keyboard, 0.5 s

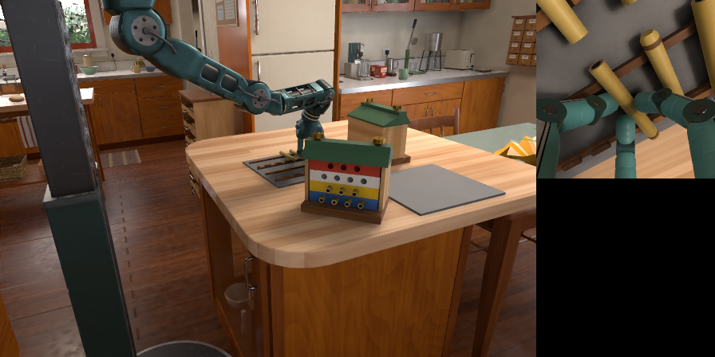R 149 439 1249, 18 98 -12, 82 -21 -54, 15, tips 0 -17 150, 16 9 150, -11 6 149. Base. Camera 1377, -1 37 93, 100 3 0

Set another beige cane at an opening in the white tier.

> a1 s1 x15 thumb 0 7 -2 index -6 -4 -3 middle 8 -4 -3
